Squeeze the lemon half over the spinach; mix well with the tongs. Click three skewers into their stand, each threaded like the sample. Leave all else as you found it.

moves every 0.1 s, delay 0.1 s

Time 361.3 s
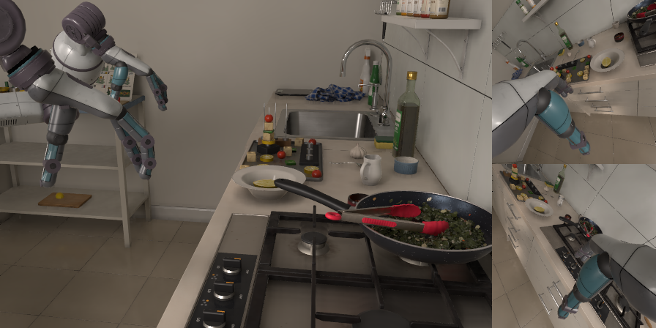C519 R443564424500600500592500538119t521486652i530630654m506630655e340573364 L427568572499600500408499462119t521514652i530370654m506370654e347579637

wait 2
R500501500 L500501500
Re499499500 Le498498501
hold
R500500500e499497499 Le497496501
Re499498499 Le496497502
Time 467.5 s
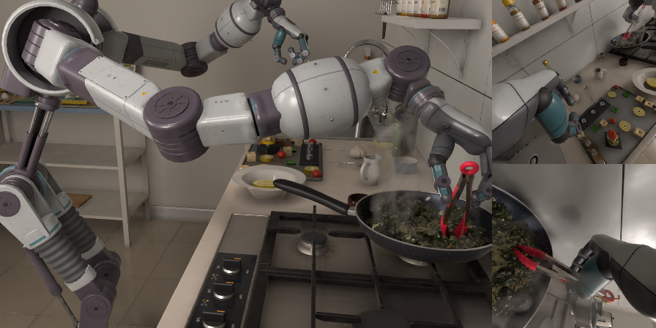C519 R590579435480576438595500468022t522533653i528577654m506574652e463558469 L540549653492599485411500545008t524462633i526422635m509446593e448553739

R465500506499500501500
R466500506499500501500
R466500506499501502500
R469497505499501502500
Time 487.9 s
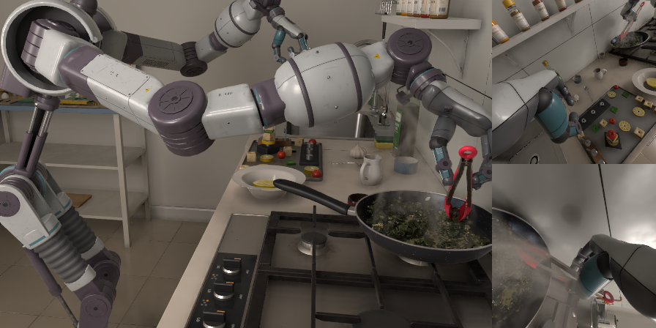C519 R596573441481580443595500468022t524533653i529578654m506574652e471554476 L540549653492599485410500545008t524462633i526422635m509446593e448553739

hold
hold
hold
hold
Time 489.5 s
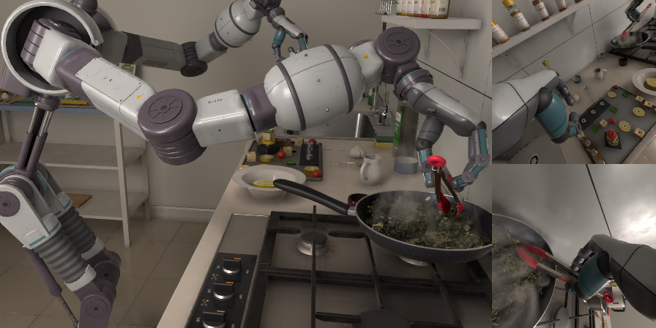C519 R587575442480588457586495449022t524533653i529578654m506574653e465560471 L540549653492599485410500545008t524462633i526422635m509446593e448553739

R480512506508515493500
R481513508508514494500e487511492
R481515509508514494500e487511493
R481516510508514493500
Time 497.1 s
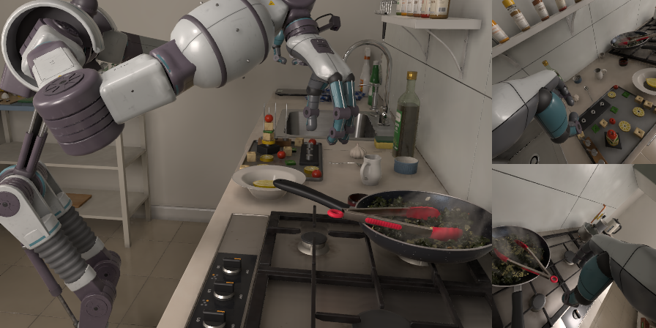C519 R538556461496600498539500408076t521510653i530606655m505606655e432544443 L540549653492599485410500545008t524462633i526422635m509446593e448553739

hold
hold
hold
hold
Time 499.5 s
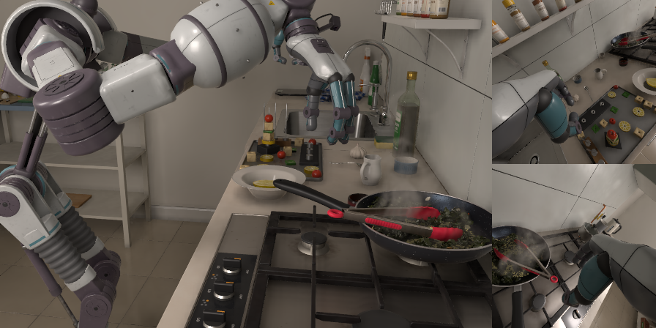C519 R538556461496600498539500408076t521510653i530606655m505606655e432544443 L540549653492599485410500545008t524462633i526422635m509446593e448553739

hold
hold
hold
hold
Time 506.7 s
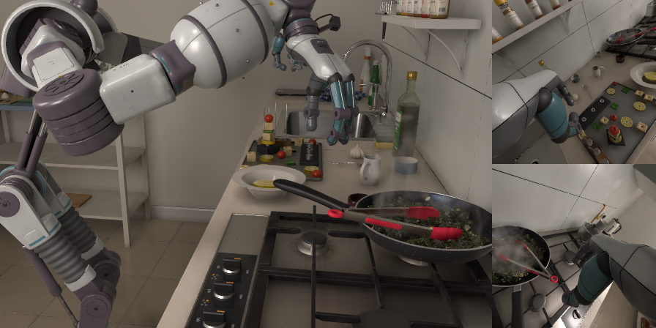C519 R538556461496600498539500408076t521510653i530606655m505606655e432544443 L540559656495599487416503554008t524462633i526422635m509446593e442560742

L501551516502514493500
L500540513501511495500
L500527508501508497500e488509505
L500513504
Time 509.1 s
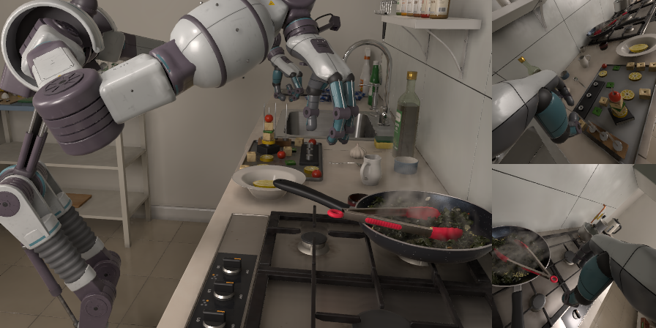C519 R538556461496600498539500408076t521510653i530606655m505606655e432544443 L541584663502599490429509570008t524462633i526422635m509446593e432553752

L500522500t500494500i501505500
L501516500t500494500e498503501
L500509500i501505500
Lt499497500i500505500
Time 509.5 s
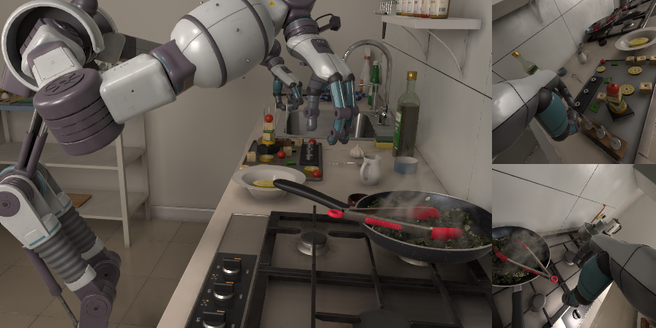C519 R539556461496600498539500408076t521510653i530606655m505606655e432544443 L541591663502599490429509570000t524457633i527426635m509446593e431555752

L500501500i500505500
Lt500497500i500505500
Lt500496500i500504500
Lt501500500i500501500
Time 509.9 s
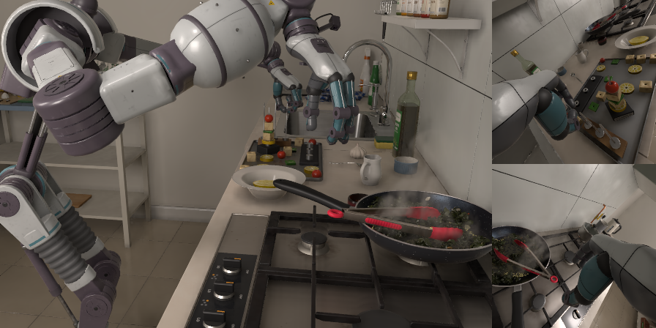C519 R538556461496600498539500408076t521510653i530606655m505606655e432544443 L541593663502600490429509570000t524454634i527432636m509446593e431555752

Lt501499498i501502498m500500498
L500500500t501498498i501503498m500501496
hold
Lt500497499i500503499m500500496
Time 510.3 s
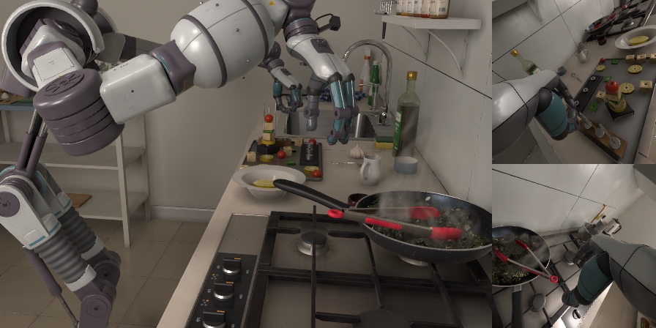C519 R538556461496600498539500408076t521510653i530606655m505606655e432544443 L541593663502600490429508570000t524454633i528433635m509446591e431556752

Lt500496499m500500496
L500499500t500495498i500504498m500500496
L500498500i501504498m500500496
L500495500m500500496
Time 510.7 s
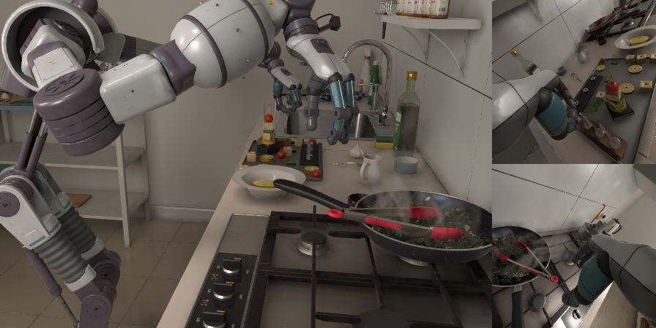C519 R538556461496600498539500408076t521510653i530606655m505606655e432544443 L541592663502599490429509570000t524453633i528434635m509446585e431555753

L501492499m500500496
L503488497500498500500m500500496
L506484495500496500500
L511481492500494500500m500499498
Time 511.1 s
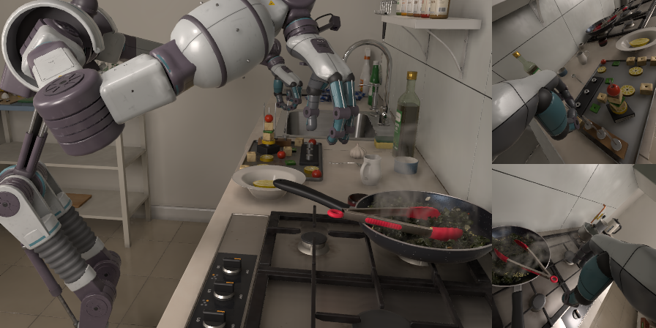C519 R538556461496600498539500408076t521510653i530606655m505606655e432544443 L541589662503599490428509569000t524453633i528434635m509446581e431554752

L516480489500491500500
L521481485500488500500
L524482483500486500500
L525486482500485500500
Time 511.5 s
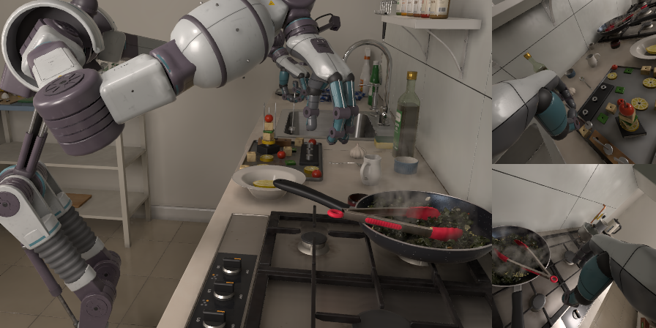C519 R538556461496600498539500408076t521510653i530606655m505606655e432544443 L549580657504599490418508557000t524453633i528434635m509445579e440551747

L524488482501485499500
L520493485501487499500
L516495489500490499500e514495488
L510500493500493499500e508497492
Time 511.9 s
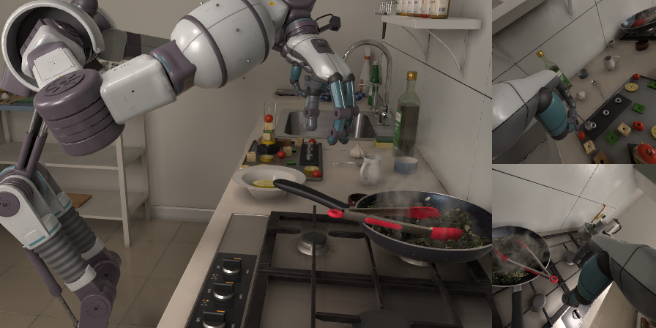C519 R539556461496600498539500408076t521510653i530606655m505606655e432544443 L558576650505600492409508540000t524453633i528434635m509445579e449549740

L506502496500496499500e505499495
L503503498
L501503499
L500501500
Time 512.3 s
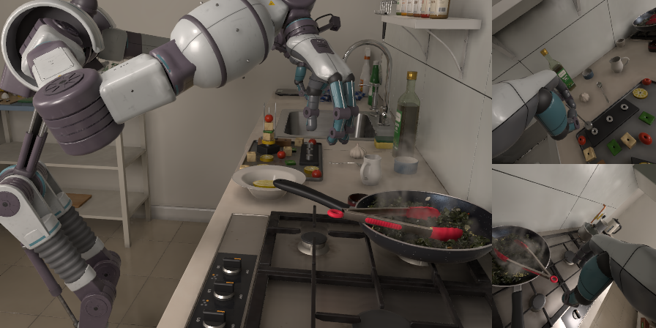C519 R538556461496600498539500408076t521510653i530606655m505606655e432544443 L561577649506599492407509535000t524453633i528434635m509445579e450549738

hold
L500501500
hold
hold
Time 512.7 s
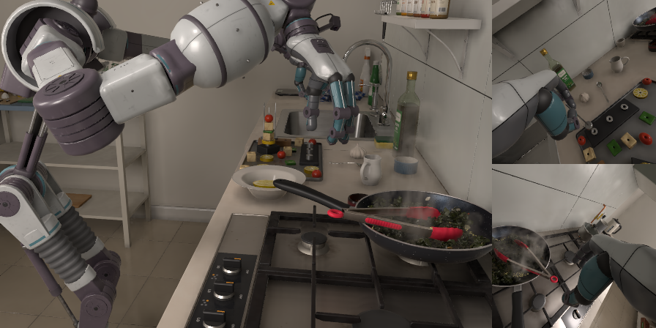C519 R538556461496600498539500408076t521510653i530606655m505606655e432544443 L561577649506599492407509535000t524453633i528434635m509445579e450549738

hold
L500501500
L500504500
L500508501
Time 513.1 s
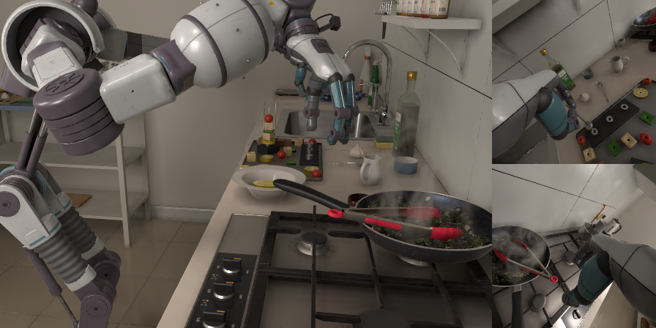C519 R538556461496600498539500408076t521510653i530606655m505606655e432544443 L561578649506599492407509535000t524453633i528434635m509445579e450550738

L501511501
L501513501
L501514500
L500514500
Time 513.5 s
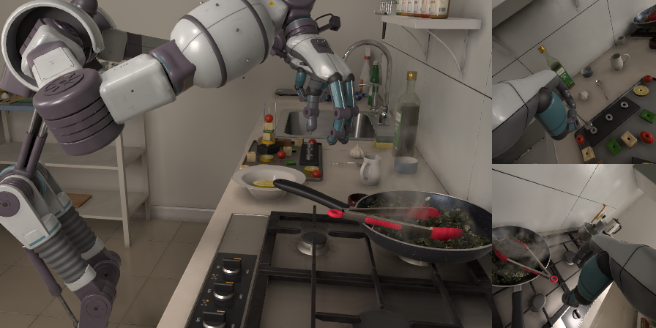C519 R538556461496600498539500408076t521510653i530606655m505606655e432544443 L561583649506599492407509535000t524453633i528434635m509445579e449552738

L500513500
L500512500
L500509500
L500506500t502496499m500499499
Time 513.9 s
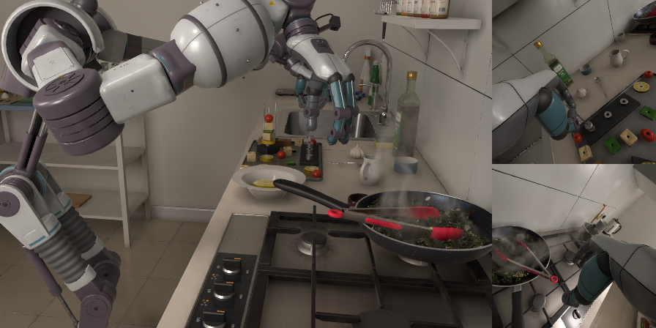C519 R538556461496600498539500408076t521510653i530606655m505606655e432544443 L561588649506599492407509535000t524453633i528434635m509445579e448555738

L500504500
hold
hold
hold
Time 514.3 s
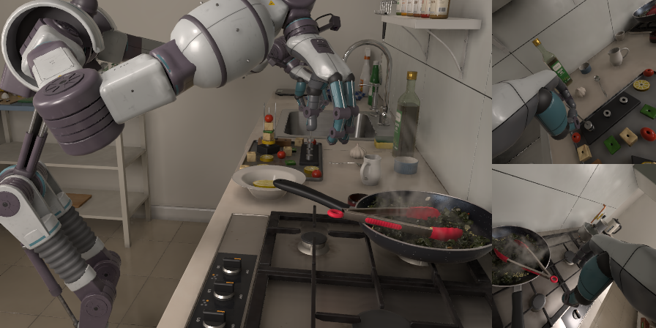C519 R538556461496600498539500408076t521510653i530606655m505606655e432544443 L561590649506599492407509535000t524453633i528434635m509444578e448555738

L499501501t501496498i501505498
L499503501t501497499i500503499m500500501
L499505501t501498499m500500502
L499506501m500500503
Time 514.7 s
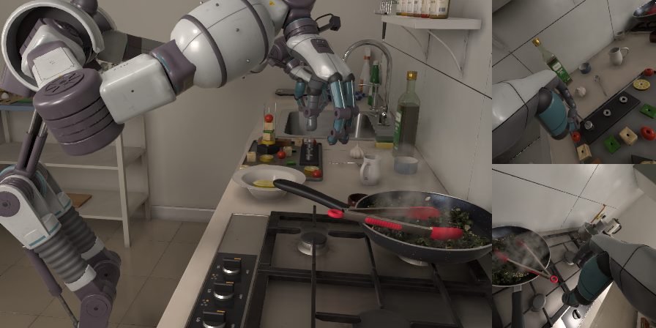C519 R538556461496600498539500408076t521510653i530606655m505606655e432544443 L561590649506599492407509535000t524453633i528434636m509444579e448556738

L499506501m500501503
L500504500
L500503500
Lt501497499i501503498
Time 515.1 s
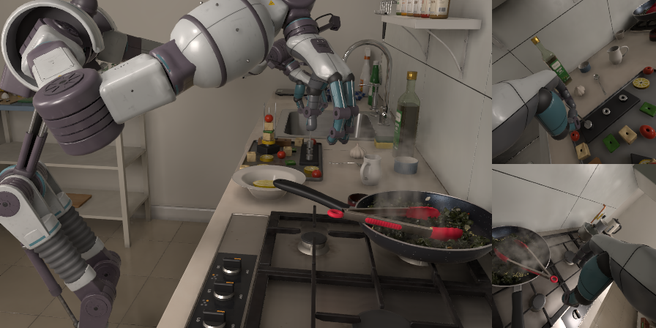C519 R538556461496600498539500408076t521510653i530606655m505606655e432544443 L561592649507599492407509535000t525453633i528434636m509445582e447557739

Lt501496499i501504498m500499499
Lt501495498i501504497m500499498
Li501505497
L500503501t501494498i501506497m500500498
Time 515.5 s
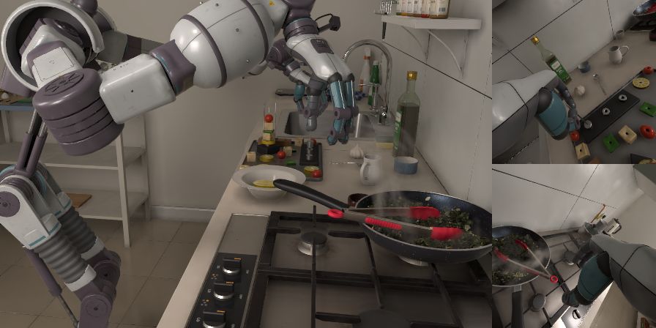C519 R538556461496600498539500408076t521510653i530606655m505606655e432544443 L561592649506599492407509535000t525453633i528434635m509444580e447557739

hold
hold
L500501501
L500500501
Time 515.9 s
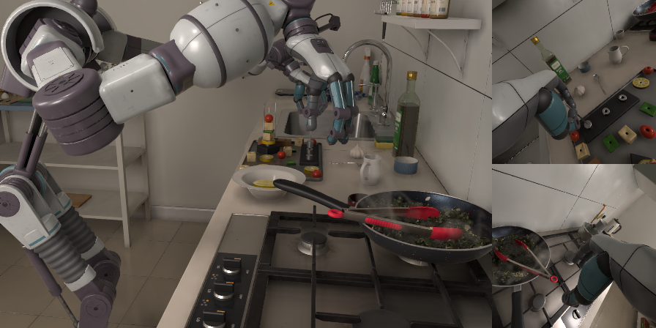C519 R538556461496600498539500408076t521510653i530606655m505606655e432544443 L561592649507599492407509535000t525453633i528434635m509445579e447557739

L501499501
L501497500e501495501
hold
L500498501
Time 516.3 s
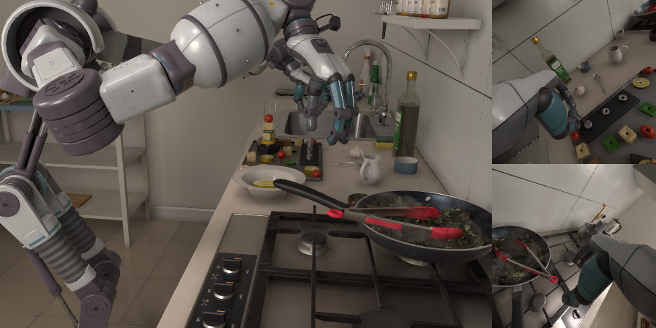C519 R538556461496600498539500408076t521510653i530606655m505606655e432544443 L561592649506599492407509535000t525453634i528434635m509445579e448555739

hold
hold
Lt500497498i500503498
L500499500t500500499i500501500
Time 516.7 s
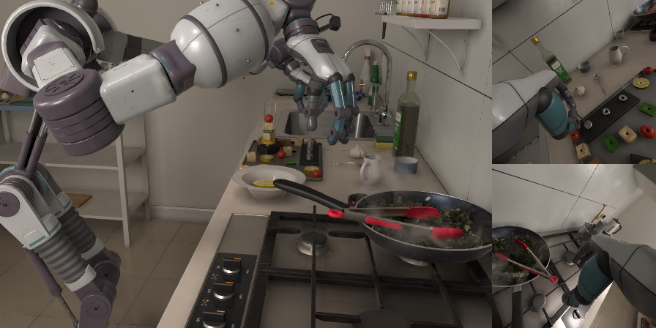C519 R539556461496600498539500408076t521510653i530606655m505606655e432544443 L561592649506599492407509535000t525453634i528434635m509445579e448555739

L500500500t500501500i500499500
hold
L500500501t500501500i500499499
Li500499500
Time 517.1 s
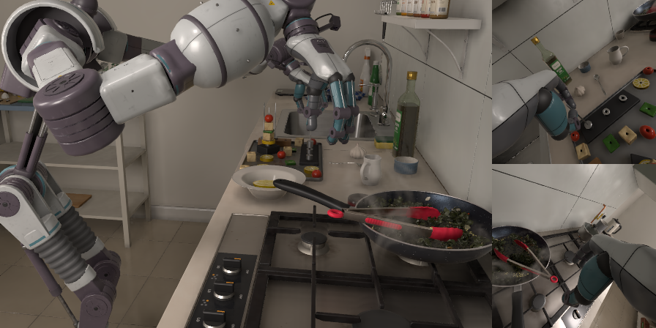C519 R538556461496600498539500408076t521510653i530606655m505606655e432544443 L561591649507599492407509535000t525454634i528432636m509445579e448555739

Lt500505500i499495500m500500501
Lt500508499i499489499m500501506
Li499489499m500500507
Li499494500m500500507
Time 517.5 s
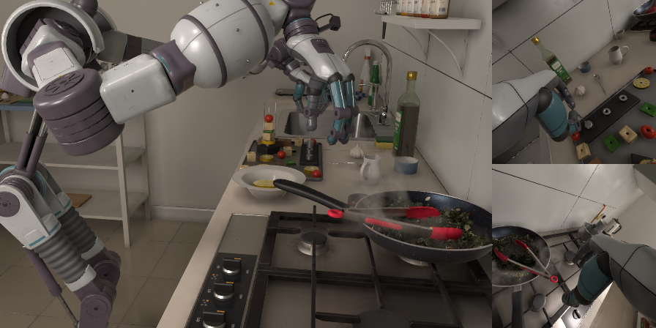C519 R538556461496600498539500408076t521510653i530606655m505606655e432544443 L561591649506599492407509535005t525460633i527425635m509445583e448555739

Lm500500507
Lm500501506
Lm500500505
hold
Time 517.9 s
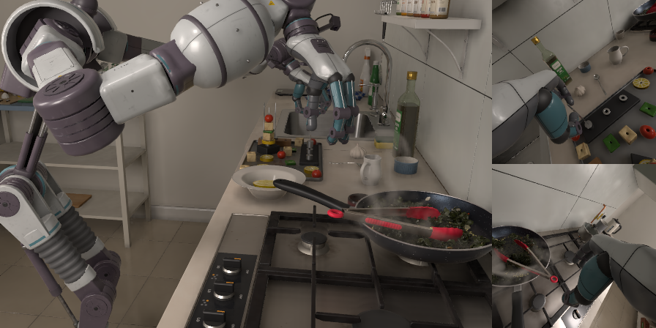C519 R538556461496600498539500408076t521510653i530606655m505606655e432544443 L561591649506599492407509535009t525463633i526421635m509446591e448555739

L500501500m500500501
hold
hold
hold
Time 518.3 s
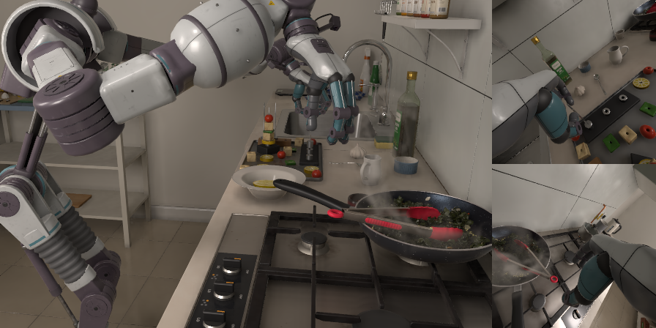C519 R538556461496600498539500408076t521510653i530606655m505606655e432544443 L561592649506599492407509535010t525463633i526421635m509446593e447556739

L500493500
L499485500t500498500i501503499m500500498
L497476501500501500500t499499501i500501500m500500501
L492471504500502500500t500499500i500501499m500500501
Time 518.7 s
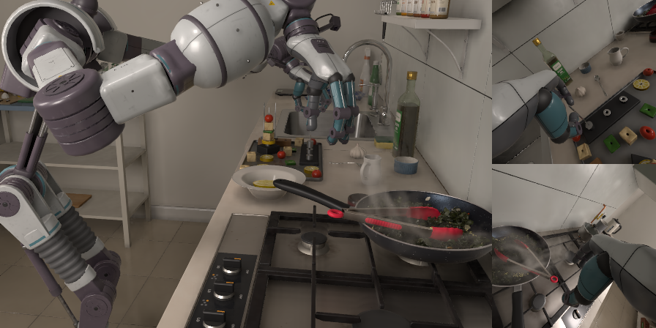C519 R539556461496600498539500408076t521510653i530606655m505606655e432544443 L561588649506599492407509535008t525462633i527422635m509446592e448553739

L483473509500505500500t500497499i500503499m500500498
L472481515500508500500t500499500i500500501m500499500
L461493521500512501500i500499501m500500501e469493527
L454501524500514501500t500501501e461495531
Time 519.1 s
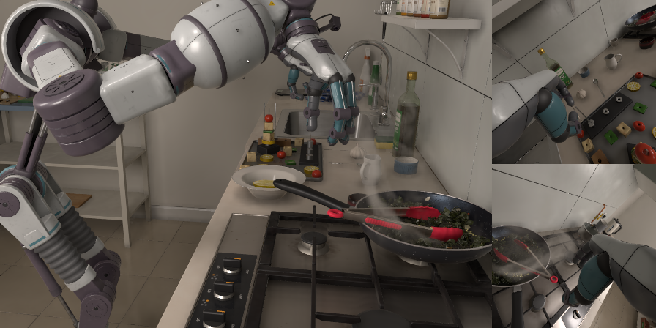C519 R539556461496600498539500408076t521510653i530606655m505606655e432544443 L552578654506599491410509543006t524460633i526423635m509445592e440550747

L454506524500514501500
L459508520500512501500
L471505514500509501500
L482504509500506501500
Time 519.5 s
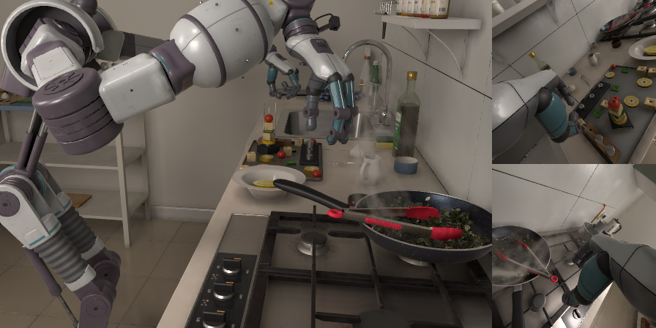C519 R538555461497600498539500408076t521510653i530606655m505606655e432543443 L534580663505599491420509559007t524461633i526422635m509446593e425549757

L492502504
hold
hold
hold
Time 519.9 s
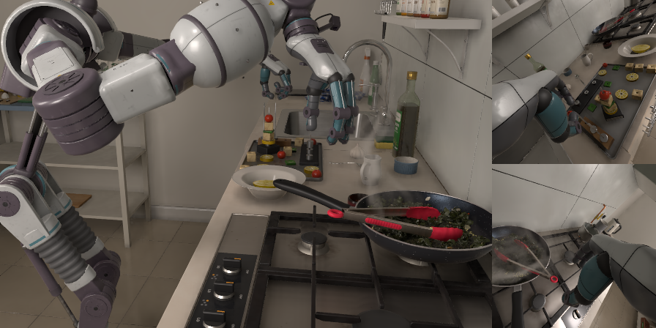C519 R538556461496600498539500408076t521510653i530606655m505606655e432543443 L531580665504600491422509562007t524461633i526422636m509446593e423549758

L500506500
L500512500499500501500
L501520500
L501524501t500498500i500502500
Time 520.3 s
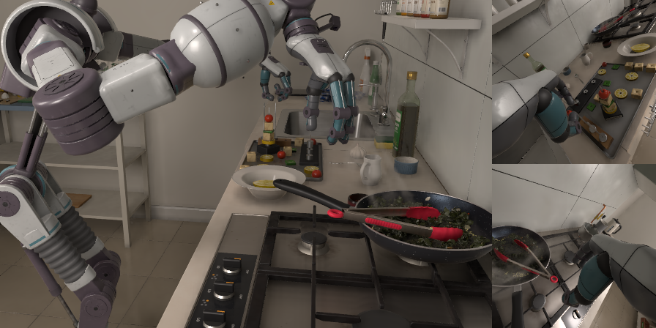C519 R538556461496600498539500408076t521510653i530606655m505606655e432543443 L530584665503599490422509562007t524461633i526422636m509446593e423551758

L501522501t500494500i500505500
L500516500t500495500e498503501
L500509500t500496500i501505500
L500504500t500497500i501505500
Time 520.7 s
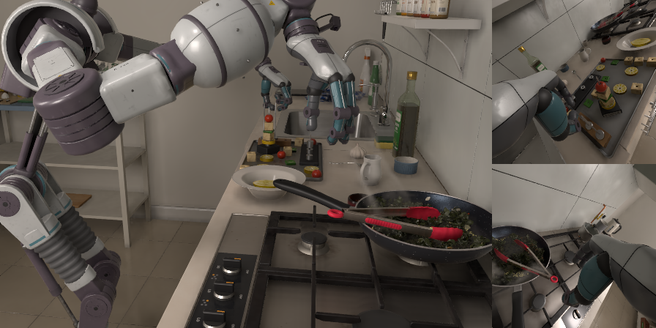C519 R539556461496600498539500408076t521510653i530606655m505606655e432544443 L531592665503599490422508562000t524456633i527426636m509446593e422553758

Lt500497500i501505500
Lt500497500i501505500
Lt500496500i500505500
Lt500500499i500501499m500500499
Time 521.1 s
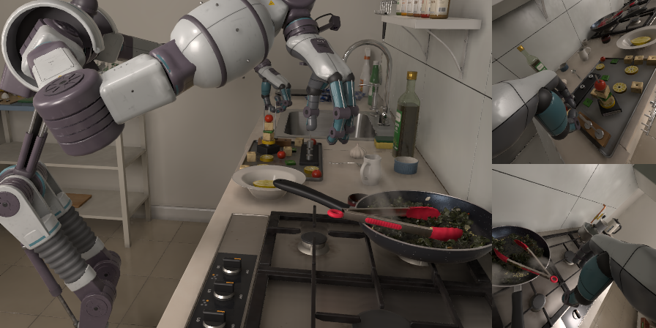C519 R538556461496600498539500408076t521510653i530606655m505606655e432544443 L531592665503599490422509562000t524454634i528432636m509446593e422554758

Lt500498498i500502498m500500497
Lm500501496
Lt501496498i501503498m500500496
L500500500m500500496
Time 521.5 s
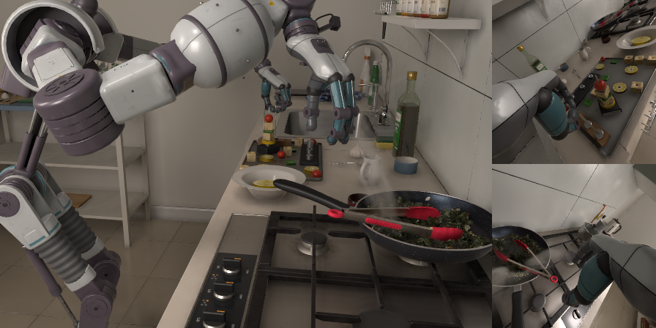C519 R538556461496600498539500408076t521510653i530606655m505606655e432544443 L531593665503599490422509562000t524453633i528433635m509446590e422554758

Lt501496498i501504498m500500496
L500499500m500500496
L500497500m500500496
L500494499m500500496
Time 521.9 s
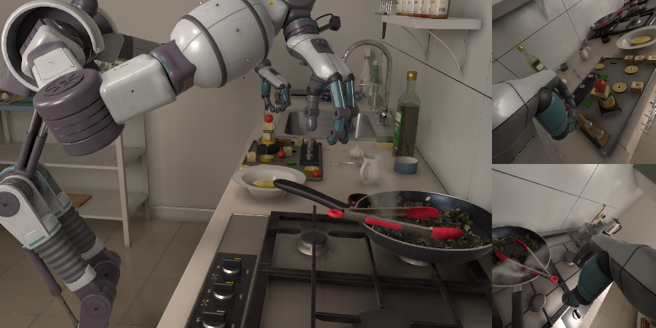C519 R538556461496600498539500408076t521510653i530606655m505606655e432544443 L531592665503599490422509562000t524453633i528433635m509446585e422553758

L501491498m500500496
L504487495500499500500
L507484492500498500500m500499497
L512482486500496500500
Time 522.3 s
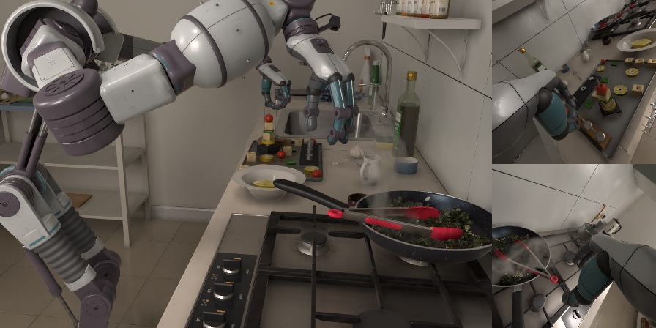C519 R538556461496600498539500408076t521510653i530606655m505606655e432544443 L532588663503599490421509561000t524453633i528433635m509446580e424552757

L516482480500495500500
L521484473500493500500
L525486469500492500500e533495478
L528488466501491500500
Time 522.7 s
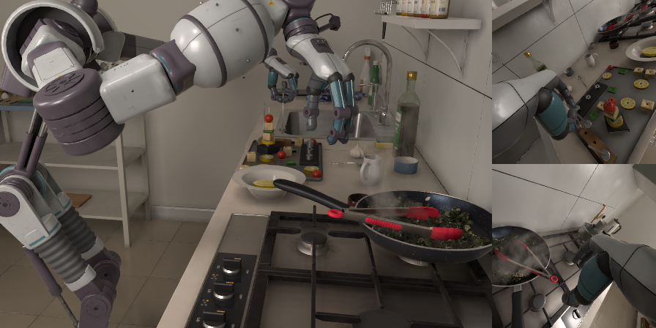C519 R538556461496600498539500408076t521510653i530606655m505606655e432544443 L538581656504599490417509555000t524453633i528433635m509445579e432552752

L528489465501490499500
L527492466500491499500
L525492469500492499500
L521495475500493499500
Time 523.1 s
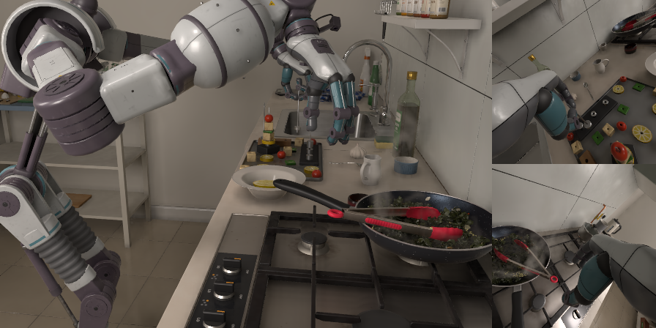C519 R539556461496600498539500408076t521510653i530606655m505606655e432544443 L551577640505599491410508543000t524453633i528433635m509445579e451550738

L516498480500494499500e518497481
L511501486500496499500e512497487
L507501491500497499500
L503504495
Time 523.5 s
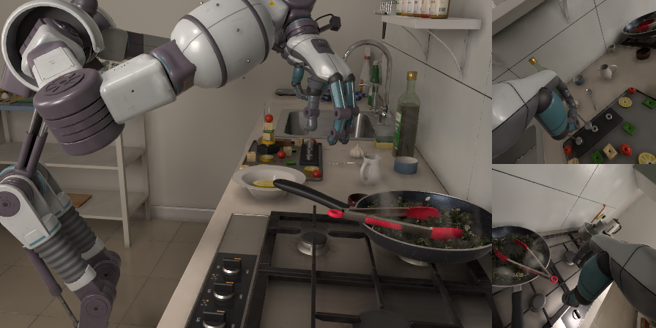C519 R539556461496600498539500408076t521510653i530606655m505606655e432543443 L558576632506599491407508536000t524453633i528433635m509445579e456549731

L501504499
L500503501
hold
L500501500
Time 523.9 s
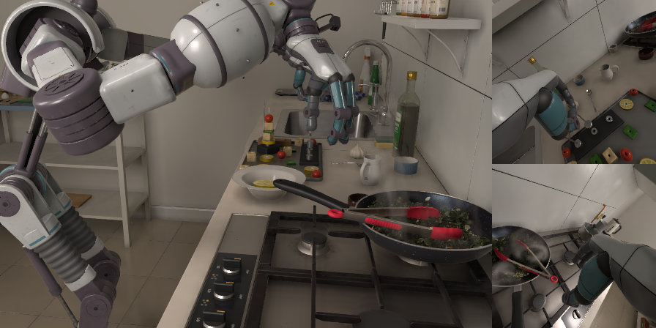C519 R539556461496600498539500408076t521510653i530606655m505606655e432543443 L558577631506599491407509535000t524453633i528433635m509445579e456550731

hold
hold
hold
L500501500
